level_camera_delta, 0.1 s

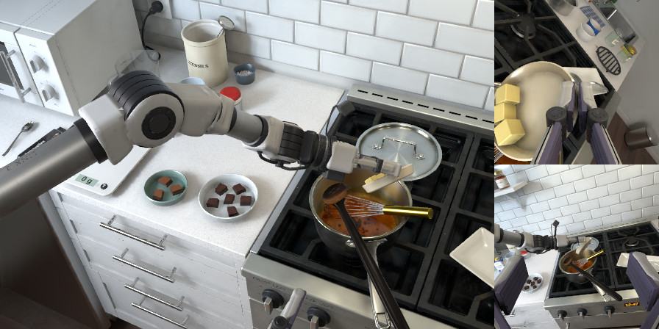R 65 558 320, 37 7 92, 90 22 -38, 96. L 220 827 787, 94 32 -7, 14 -58 -80, 4. Camera 1976, -5 71 70, 100 7 0

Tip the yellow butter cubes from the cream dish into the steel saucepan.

R500500500500500500500 L494500516483495490496
